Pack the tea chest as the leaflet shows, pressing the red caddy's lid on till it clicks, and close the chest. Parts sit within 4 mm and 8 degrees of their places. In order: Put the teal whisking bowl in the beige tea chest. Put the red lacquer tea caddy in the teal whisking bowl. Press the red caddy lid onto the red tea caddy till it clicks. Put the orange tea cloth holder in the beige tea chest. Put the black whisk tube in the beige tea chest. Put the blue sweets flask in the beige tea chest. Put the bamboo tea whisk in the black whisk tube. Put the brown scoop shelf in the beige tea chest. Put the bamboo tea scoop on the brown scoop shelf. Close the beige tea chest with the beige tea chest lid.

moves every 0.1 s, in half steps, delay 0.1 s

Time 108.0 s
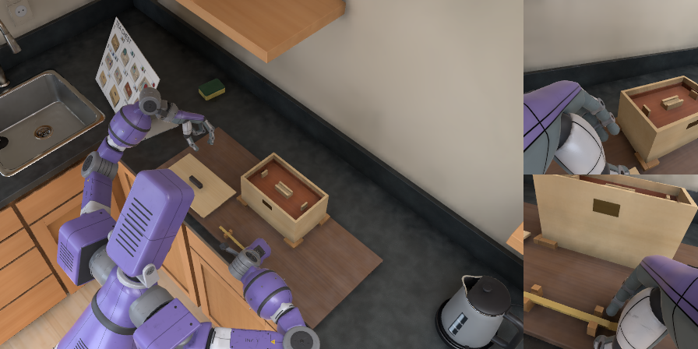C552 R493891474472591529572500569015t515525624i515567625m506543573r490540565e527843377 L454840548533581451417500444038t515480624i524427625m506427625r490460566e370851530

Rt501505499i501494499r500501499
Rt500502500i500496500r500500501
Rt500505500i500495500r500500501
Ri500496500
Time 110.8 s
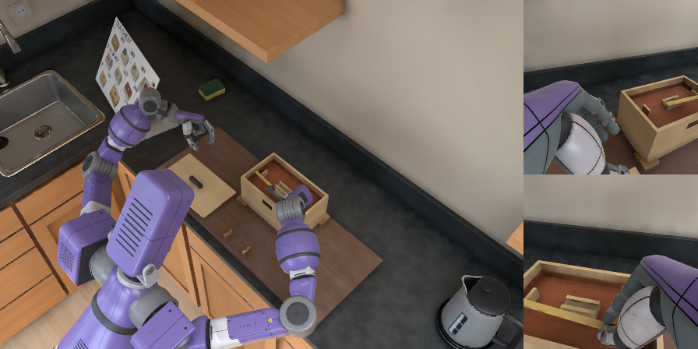C552 R525855504465585539576502564000t515535624i516554626m506544567r490541559e526830393 L454840548533581451417500444039t515480624i524426625m506427625r490460566e370852530

R539508534504502501500
R520504517
hold
hold
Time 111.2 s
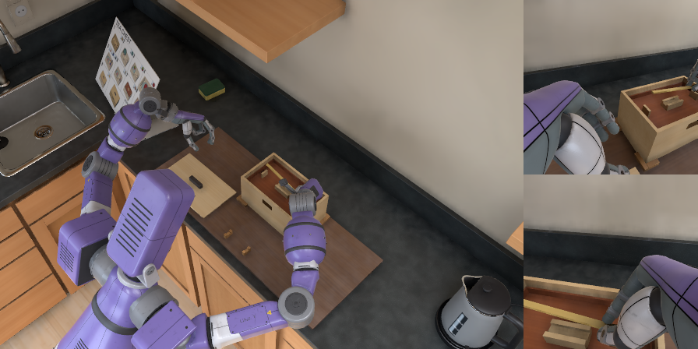C552 R532856510464583542577502564000t515535624i516554626m506544567r490541559e525832400 L454840548533581451417500444039t515480624i524426625m506427625r490460566e370852530

hold
R500514500
R501524499501496499500
R503526500503494500500
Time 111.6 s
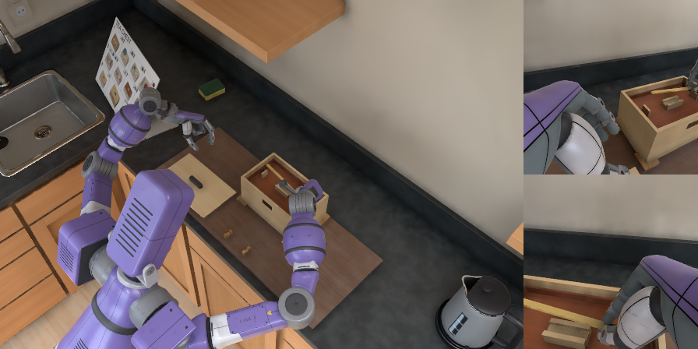C552 R532858510464584542577501564000t515535624i516554626m506544567r490541559e525832400 L454840548533581451417500444039t515480624i524426625m506427625r490460566e370852530

R501522501
R500520500500498500500
R500516500
R500514500
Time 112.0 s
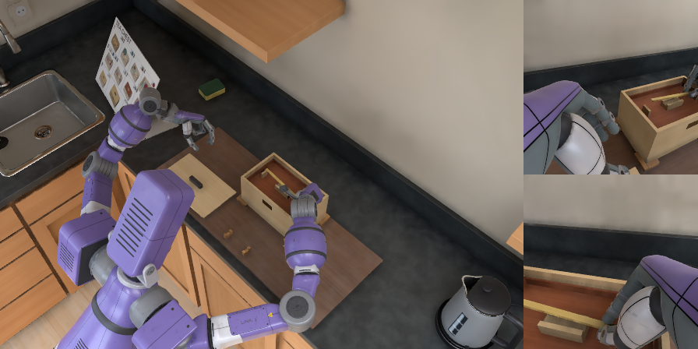C552 R532862510463583542575500566000t515535624i516554626m506544567r490541559e525835399 L454840548533581451417500444039t515480624i524426625m506427625r490460566e370852530

R500514500t501507498i501493498
R500512500
R500510500
R499506501496500496500
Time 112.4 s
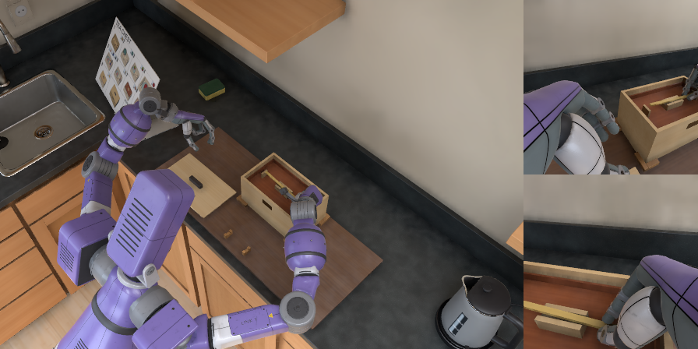C552 R532865510463583541575500566000t515536624i516554626m506544567r490541559e525837399 L454840548533581451417500444039t515480624i524426625m506427625r490460566e370852530

R499500501489500491500
R497496503486500489500
R497496503487500487500
hold
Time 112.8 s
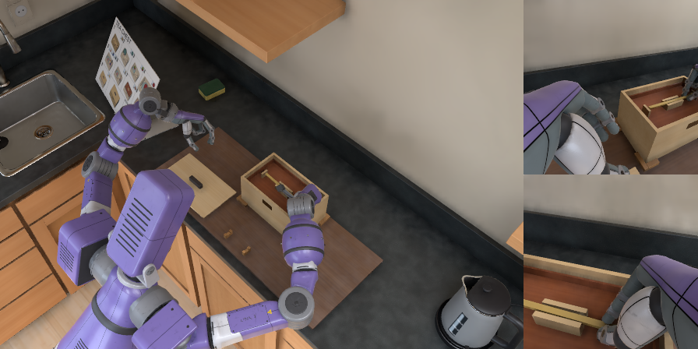C552 R532865510469588535575500566000t515536624i516554626m506544567r490541559e525835402 L454840548533581451417500444039t515480624i524426625m506427625r490460566e370852530

hold
hold
hold
Rt501505499i501494499 L489522503504496504500
Rt500502500i500498500 L476544504510492507500
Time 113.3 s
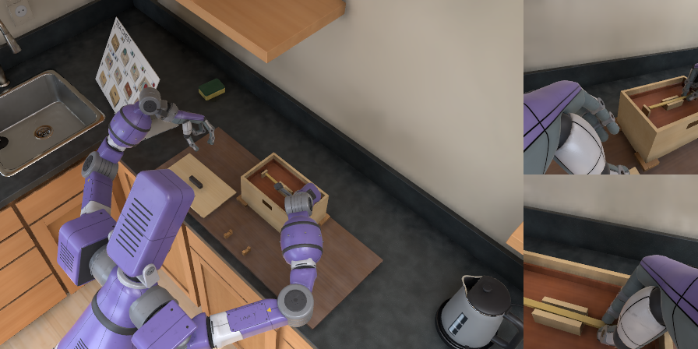C552 R532865510471590533575500566000t515536624i516554626m506544567r490541559e524834403 L454840548533581451417500444039t515480624i524426625m506427625r490460566e370852530

R500500500t500499500i500501500 L465566507514488511500
R500496500t500499500 L458582508518486516500
R503472497t500498500i500502500 L455590508520484517500
R507444490t500498500i499502500e499466499 L456584507520484514500
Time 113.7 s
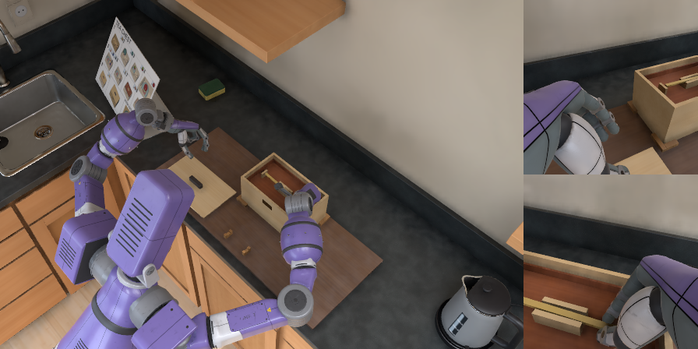C552 R532865510470589534575500566001t515534625i516556627m506544567r490541559e524834403 L447853549529588462422499438039t515480624i524426625m506427625r490460566e358854527

R509422475500498500500t500495499i499507499m500500501r500500501 L465566504514488511500
R512412458501496501500t500493500i499511500m500500502r500499504 L475546503510492507500
R517424432504492504500t500496500i499508499m500501503r500499505 L487524501506496506500
R520446410506490506500m500501503r500499505 L497506500
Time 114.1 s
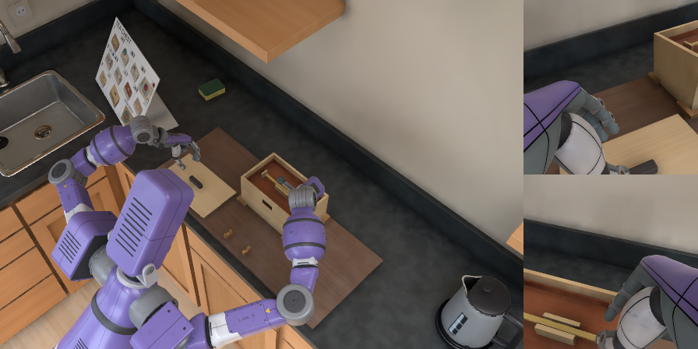C552 R534850505470589534574500567009t515529624i515562626m506544568r490541561e524827399 L439868551525593475428500430039t515480624i524426625m506427625r490460566e345852521

R523460395506488509500m500500502 L501500499500500500500
R523468393506488509500m500500502e503510410 L500500500
R524474391506488509500t500501500m500500502r500500501e498510409
R524482391506488506500e493516414
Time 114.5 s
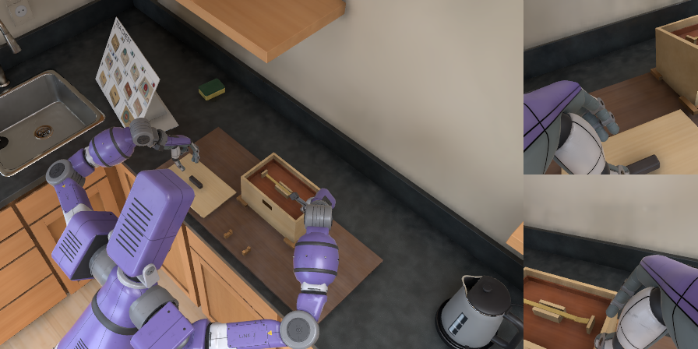C552 R538840484463586535569500573013t515528625i515566625m506545571r490540565e526828381 L439869551524594475429500430039t515480624i524426625m506427625r490460566e344851521

R525494391506486506500e489518418
R523506395506488509500m500499501
R520512415504490507500
R513516442501492504500m500499501
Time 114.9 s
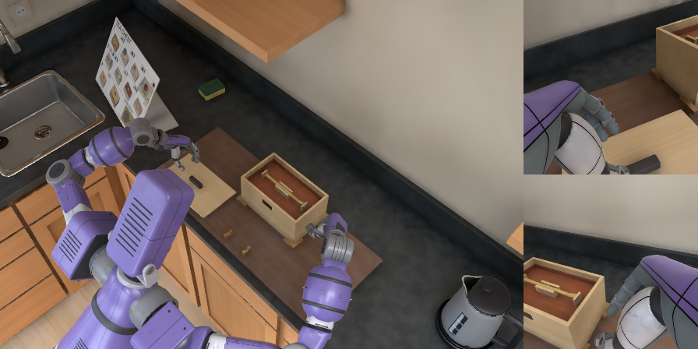C552 R543838461456582536562500578012t515528625i515566625m506545573r490540566e524832363 L439869551524594475429500430039t515480624i524426625m506427625r490460566e344851521

R507512470500496503500m500499501
hold
hold
hold
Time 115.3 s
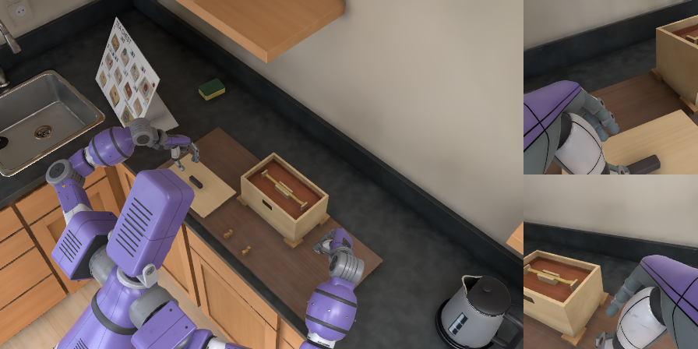C552 R545840453453581535559500580011t515528625i515566625m507543574r490540566e522834357 L439869551524594475429500430039t515480624i524426625m506427625r490460566e344851521

hold
L504518496
L510536490
L514552486
L516558485
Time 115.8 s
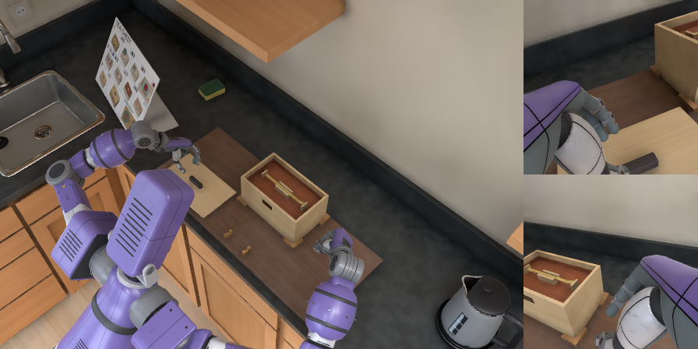C552 R545840453453581535559500580011t515528625i515566625m507543574r490540566e522834357 L440873550524594475428500430039t515480624i524426625m506427625r490460566e344852521

L514554486
L511544489
L509536492
L506530492
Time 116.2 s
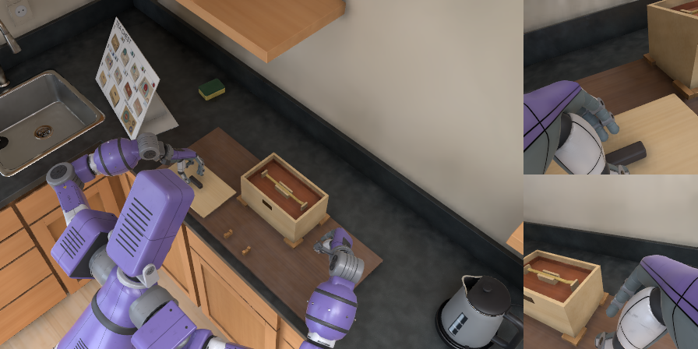C552 R545840453453581535559500580011t515528625i515566625m507543574r490540566e522834357 L443884547524594475429500430039t515480624i524426625m506427625r490460566e343855520

L503516494
L501506499
hold
hold
Lt500497500i500503500m500501501
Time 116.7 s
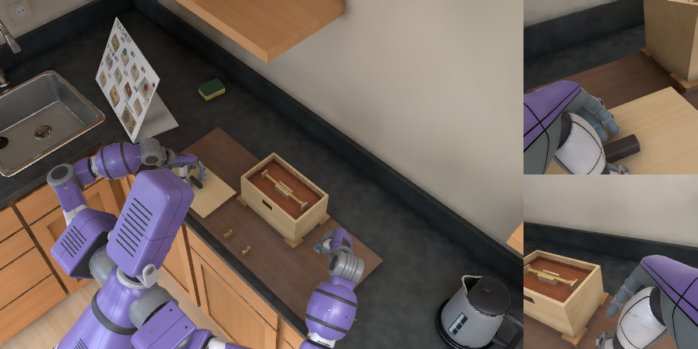C552 R545840453453581535559500580011t515528625i515566625m507543574r490540566e522834357 L444888546524594476428500430038t515480624i524426625m506428625r490460566e343856520

Lt500495500i500505500m500504501
Lt500495500i500505500
Lt500495500i500505500m500505500
Lt500496500i500505500m500505500
Lt500496500i500505500m500505500
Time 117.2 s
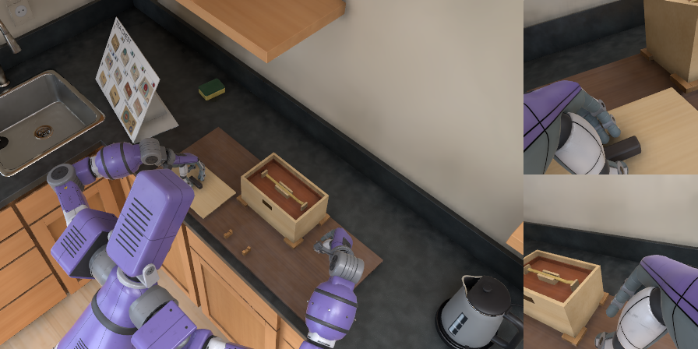C552 R545840453453581535559500580011t515528625i515566625m507543574r490540566e522834357 L444888546524594476429500430028t515475624i524432626m506431625r490460566e343856520

Lt500496500i500506500m500505500
Lt500495500i500506500m500505500
Lt500501500i500506500m500505500
Lt500501500i500505500m500505500
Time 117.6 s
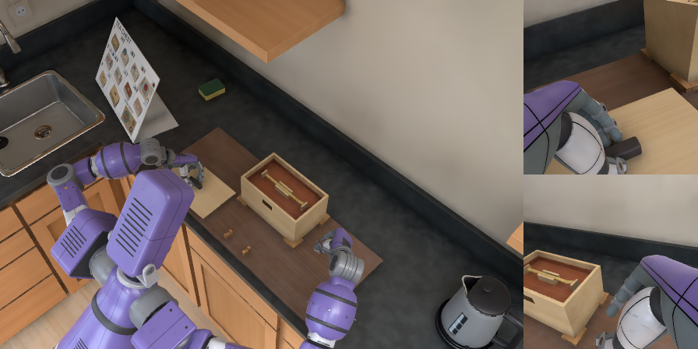C552 R545840453453581535559500580011t515528625i515566625m507543574r490540566e522834357 L444888546524594476428500430018t515471625i524439626m506437625r490460566e343856520

Lm500505500
Lt500495499i499502499m500501500
Lt500489498i499504499m500501499r500500499
Lt501484496i499506498m499503498r500500497
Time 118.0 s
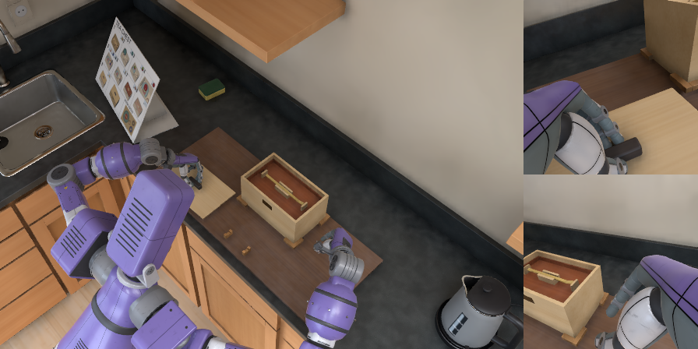C552 R545840453453581535559500580011t515528625i515566625m507543574r490540566e522834357 L444888546524594476428500430015t515473625i524444626m506442625r490460566e343856520

L500496500t501484495i499507497m499505497
L500474500t501485496i498510497m500506498r500500497e504488504
L501444501t501490497i498508497m500504499r500500497
L500414500t502489497i498508497
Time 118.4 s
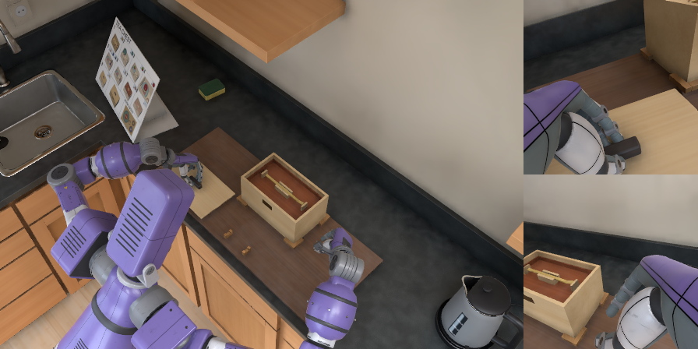C552 R545840454453581535559500580011t515528625i515566625m507543574r490540566e522834357 L444886546524594475429500430011t514469624i524443626m506442624r490460562e343855520

L500400500t502487497i498508497m500506498r500500497
L503390500500500503500t503485496i498509497m500506497
L506394497r500499497
L524400493
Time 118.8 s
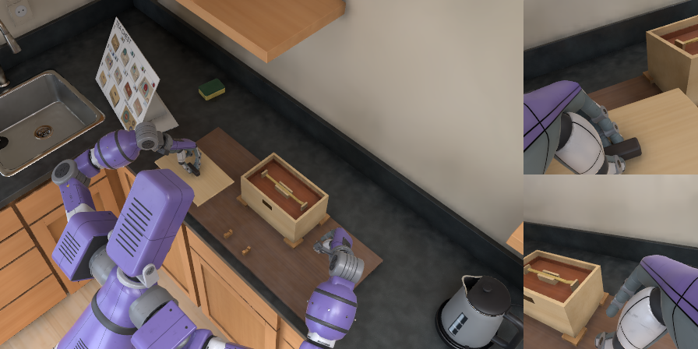C552 R545840453453581535559500580011t515528625i515566625m507543574r490540566e522834357 L444866546523594475429499430011t514469625i523444626m507442625r490460559e349854524

L547410485499500501500
L575440476499500504500r500499499
L592472471
L601490468500500503500
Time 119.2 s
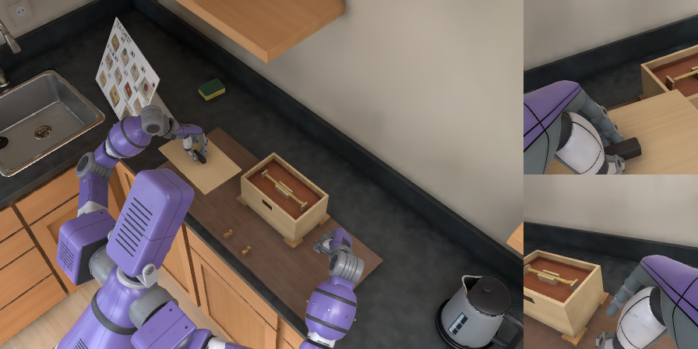C552 R545840453453581535559500580011t515528625i515566625m507543574r490540566e522834357 L453848543521594475429497430011t514469625i523444626m507442624r490459557e369851530

L601496468500500503500m499505498r500499499
L602498466499500504500
L602500466e592482490
L603500465499500501500e589480485
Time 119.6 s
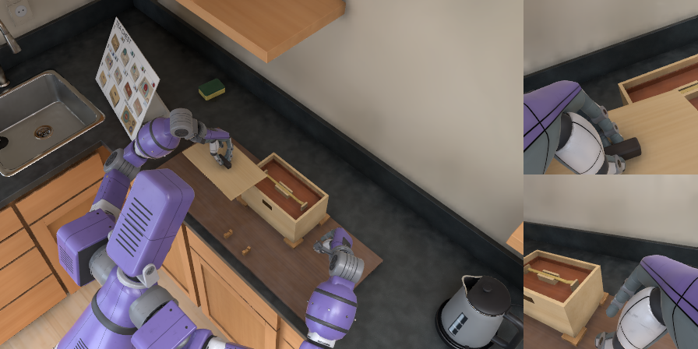C552 R545840453453581535559500580011t515528625i515566625m507543574r490540566e522834357 L475847537518595474429494430011t514469625i523444626m506442625r490457556e391849531

L601498468499500501500e588480478
L602498466500502503500e592476471
L602498466500500503500e586474465
L599500469499500501500
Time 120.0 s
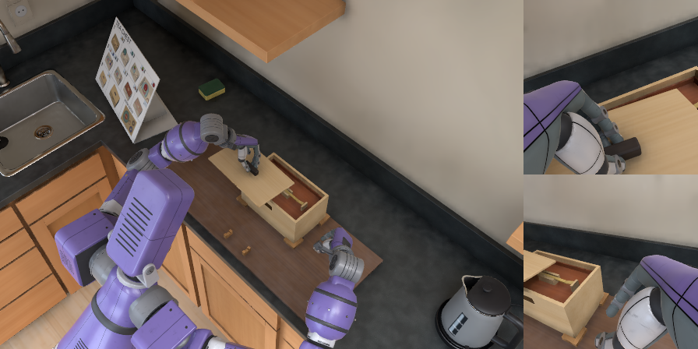C552 R545840453453581535559500580011t515528625i515566625m507543574r490540566e522834357 L497847529516595473428492431011t514469625i523444626m506442625r490457555e411844526

L595498471499500501500
L572500476
L552500482500500500500
L525500494
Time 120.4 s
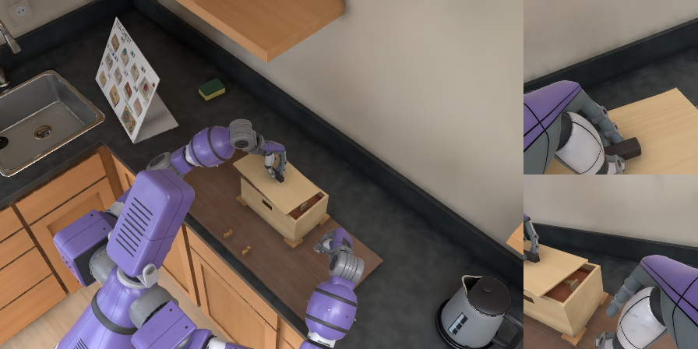C552 R545840453453581535559500580011t515528625i515566625m507543574r490540566e522834357 L517847523513595472428489431011t514469625i523444626m506442625r490457555e428838517

hold
hold
hold
L501508501500494500500
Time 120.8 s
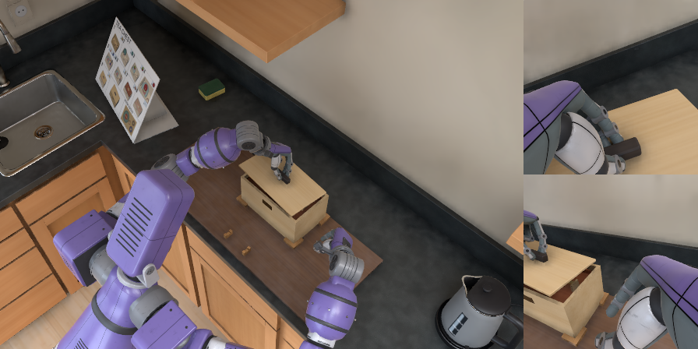C552 R545840453453581535559500580011t515528625i515566625m507543574r490540566e522834357 L520847522514595472428490431011t514469625i523444626m506442625r490457555e431837515

L503516503500490500500
L503520503500492500500
L500518503
L499516501
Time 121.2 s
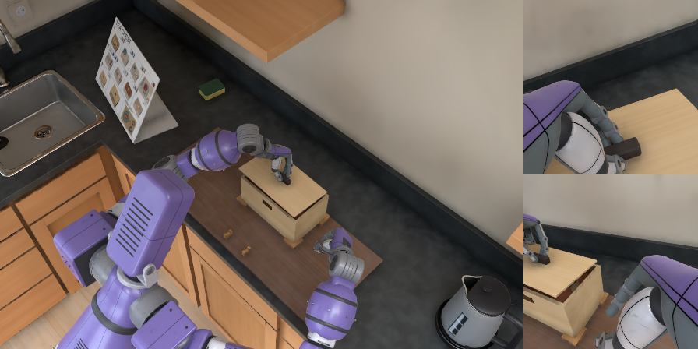C552 R545840453453581535559500580011t515528625i515566625m507543574r490540566e522834357 L520850523515595473432490427011t514469625i523444626m506442625r490457555e431839515

L500512500
L507506499
L514500500
L516498499
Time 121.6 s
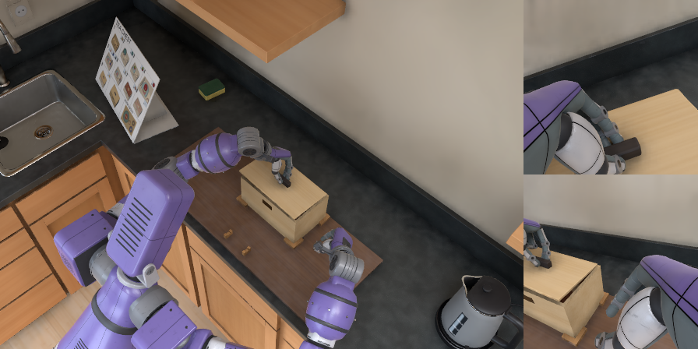C552 R545840453453581535559500580011t515528625i515566625m507543574r490540566e522834357 L521853523515595472432490427011t514469625i523444626m506442625r490457555e430841515

L511500500
L504506501499500496500
L500512500497500492500
L497512500500500489500t505485496
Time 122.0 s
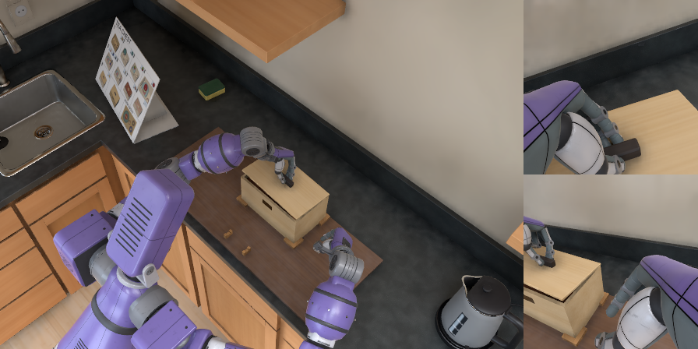C552 R545840453453581535559500580011t515528625i515566625m507543574r490540566e522834357 L523853523516595472432490427011t514470625i523444626m506443625r490457555e432841514

L499510499504500490500
L499508496506500492500
L499506496507500493500
L496506499506500494500
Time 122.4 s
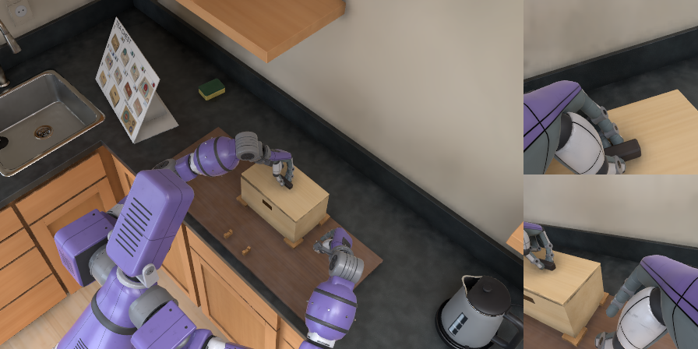C552 R545840453453581535559500580011t515528625i515566625m507543574r490540566e522834357 L522855523522594474432496427011t514470625i523445626m506443624r490457555e428846517

L494506500
L494504500
hold
hold
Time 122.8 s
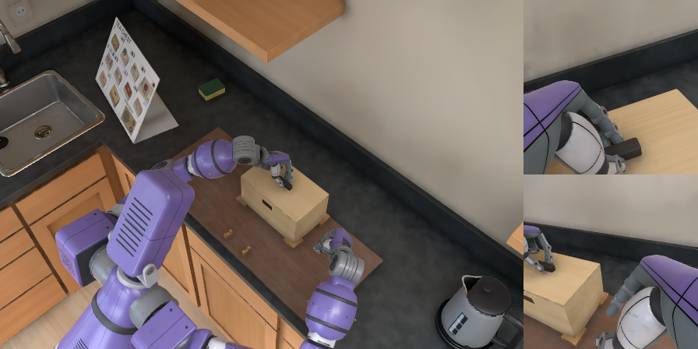C552 R545840453453581535559500580011t515528625i515566625m507543574r490540566e522834357 L521856522525594477431500427011t515470625i523444626m506443625r490457555e426848518

hold
Lt502492498i499505498m500502499
Lt499500500i500501500m500501500
Lt500501500i500499500m500499500
Lt500502500i500499500m500499500
Lt500502500i500498500m500498500
Lt500503500i500497500m500497500
Lt500507500i500489500m500491500r500501504
Li500488499m500489500r500501505
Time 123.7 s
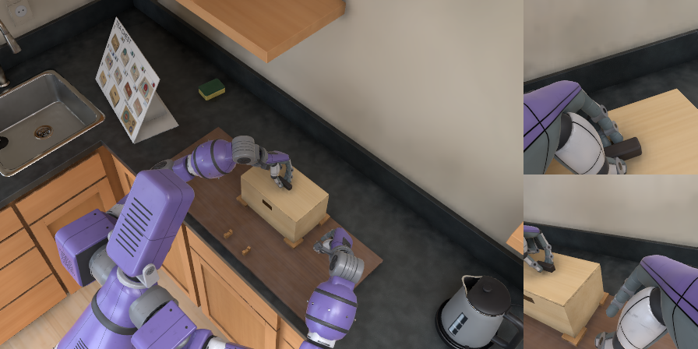C552 R545840453453581535559500580011t515528625i515566625m507543574r490540566e522834357 L521856522525594476432500427018t514473625i523441626m506440625r490457555e426848518

Lt501503499r500501506
Lr500501505
Lr500501505
hold
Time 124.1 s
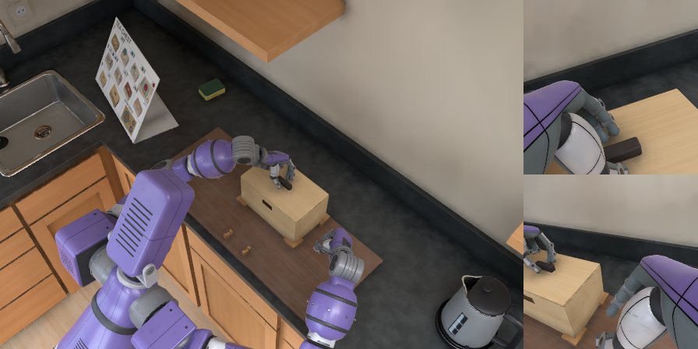C552 R545840453453581535559500580011t515528625i515566625m507543574r490540566e522834357 L521856522525594476432500427034t515478624i523429625m506429625r490459562e426848518

L500488500
L497464503
L483444503e494464506
L463434500
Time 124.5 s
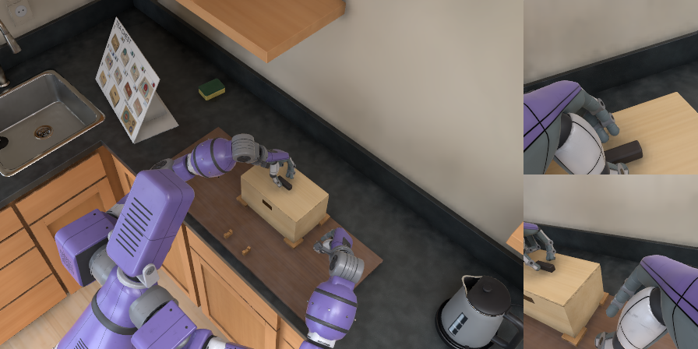C552 R545840453453581535559500580011t515528625i515566625m507543574r490540566e522834357 L521853523525594477431500427034t515478624i523429625m506429625r490459565e427846518

L436444498
L412466497
L404478497
L405470495
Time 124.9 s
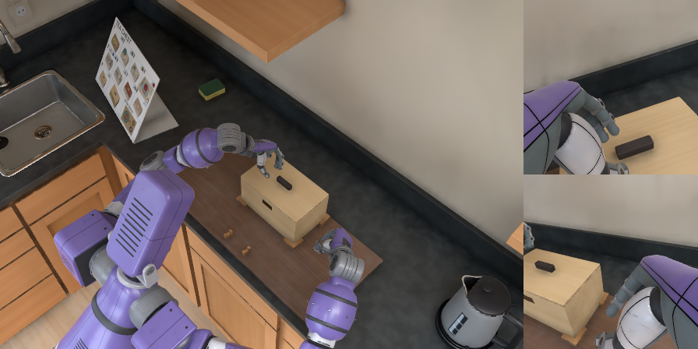C552 R545840453453581535559500580011t515528625i515566625m507543574r490540566e522834357 L509842522525594477432500427034t515478624i523429625m506429625r490459565e419842523

L424460494
L448460496
L472472497
L489488500
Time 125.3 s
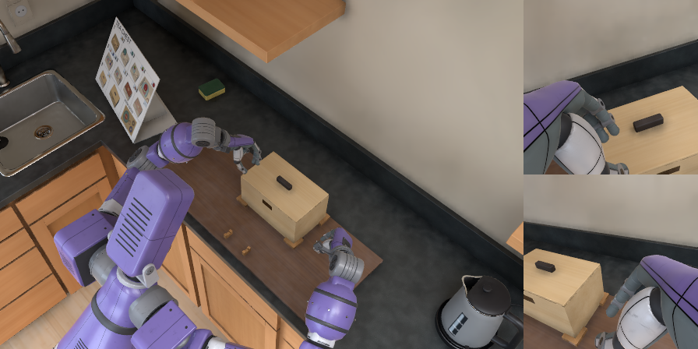C552 R545840453453581535559500580011t515528625i515566625m507543574r490540566e522834357 L492834521525594477432501427034t515478624i523429625m506429625r490459565e409841527

hold
hold
hold
hold
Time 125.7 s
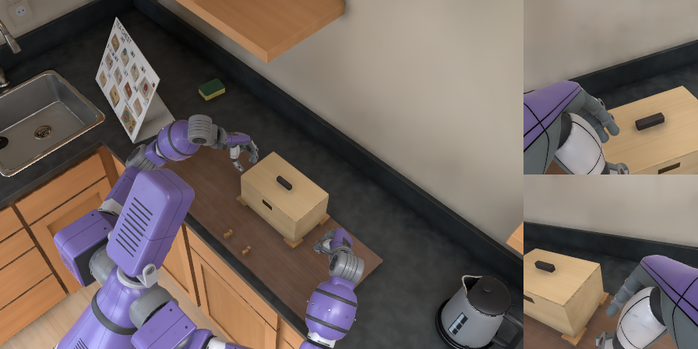C552 R545840453453581535559500580011t515528625i515566625m507543574r490540566e522834357 L491833521525594476432500427034t515478624i523429625m506429625r490459565e409840527

hold
hold
hold
hold
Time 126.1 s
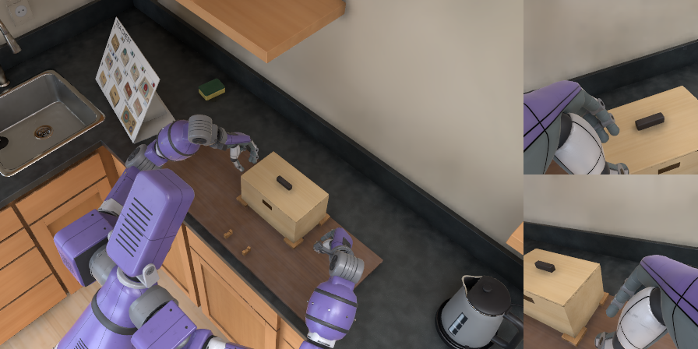C552 R545840453453581535559500580011t515528625i515566625m507543574r490540566e522834357 L491833521525594476432500427034t515478624i523429625m506429625r490459565e409840527

hold
hold
hold
hold
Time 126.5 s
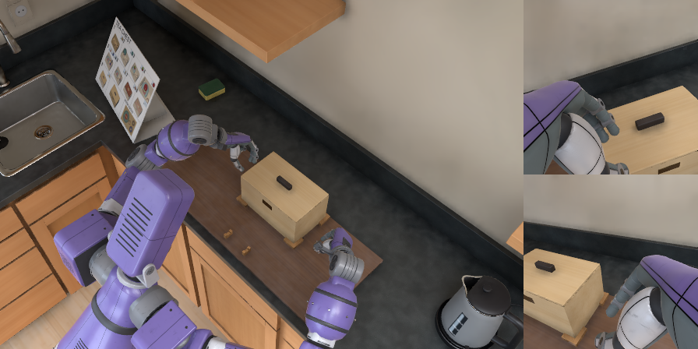C552 R545840453453581535559500580011t515528625i515566625m507543574r490540566e522834357 L491833521525594476432500427034t515478624i523429625m506429625r490459565e409840527

done
